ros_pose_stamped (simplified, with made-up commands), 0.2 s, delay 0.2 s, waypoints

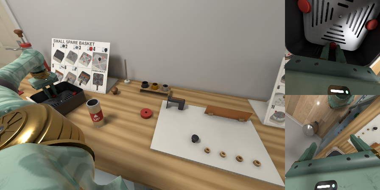R 346 -221 350, 0 0 -100, 0 100 0, 110. L 84 814 32, 1 0 -100, -94 -34 -1, 21. Base. Head 52 37. Camera 143 69 449, 49 62 -61, 78 -62 0
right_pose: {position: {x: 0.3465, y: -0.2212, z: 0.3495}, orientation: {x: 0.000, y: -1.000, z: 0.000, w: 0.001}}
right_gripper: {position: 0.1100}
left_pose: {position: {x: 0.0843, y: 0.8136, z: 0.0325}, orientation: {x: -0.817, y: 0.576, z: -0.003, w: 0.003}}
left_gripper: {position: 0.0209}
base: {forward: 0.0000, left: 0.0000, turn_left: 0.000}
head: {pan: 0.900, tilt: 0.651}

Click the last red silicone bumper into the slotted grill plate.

right_pose: {position: {x: 0.3467, y: -0.2219, z: 0.3492}, orientation: {x: 0.000, y: -1.000, z: 0.000, w: 0.000}}
left_pose: {position: {x: 0.0845, y: 0.8133, z: 0.0329}, orientation: {x: -0.817, y: 0.576, z: -0.003, w: 0.005}}
left_gripper: {position: 0.0419}
base: {forward: 0.0001, left: 0.0003, turn_left: 0.001}
head: {pan: 0.892, tilt: 0.651}
